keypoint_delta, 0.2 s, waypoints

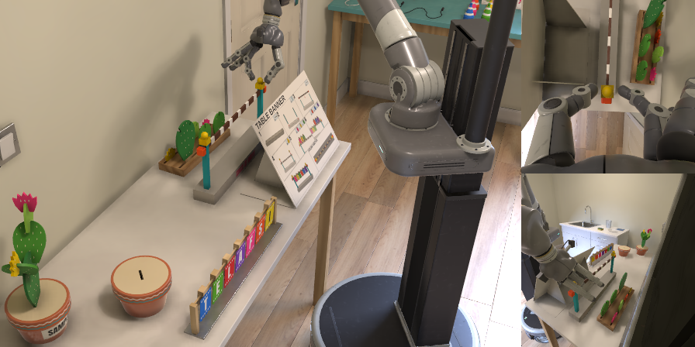R 4 953 2015, -19 88 -42, -91 -1 41, 34, tips 0 -30 176, 30 125 157, 0 28 178, -30 122 160. Base. Camera 2001, 0 56 83, 100 -1 0

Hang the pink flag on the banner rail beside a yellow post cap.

R498474491488500505514500493t500505499i500499502m500493499r500502498 B500500500
